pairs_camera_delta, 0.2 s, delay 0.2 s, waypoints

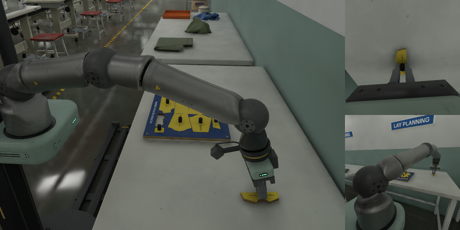R 223 191 705, 26 84 47, -1 -49 87, 12. Base. Camera 541, 0 -87 -49

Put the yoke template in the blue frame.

position x=-3 y=-34 z=-13 grip=-12 | base forward=+0 left=+0 turn_left=+0.0
